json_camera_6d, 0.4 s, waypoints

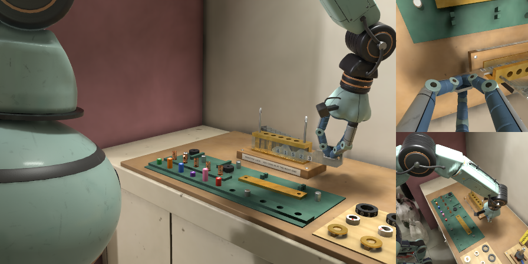R 298 44 901, -14 88 45, -11 -46 88, 0, tips 0 -5 145, 6 2 146, -10 7 146. Base. Camera 341, 1 -97 -26
{"arm": {"position": [0.298, 0.044, 0.901], "rotation": [-0.984, -0.073, -0.162, -0.111, -0.461, 0.880], "gripper": 0.000, "thumb": [0.000, -0.005, 0.145], "index": [0.006, 0.002, 0.146], "middle": [-0.010, 0.007, 0.146]}, "base": [0.000, 0.000, 0.000]}

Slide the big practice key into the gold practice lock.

{"arm": {"position": [0.274, 0.036, 0.925], "rotation": [-0.984, -0.075, -0.164, -0.111, -0.463, 0.880], "gripper": 0.021, "thumb": [0.000, 0.014, 0.132], "index": [-0.021, -0.012, 0.123], "middle": [0.016, -0.010, 0.125]}, "base": [0.000, 0.000, 0.000]}
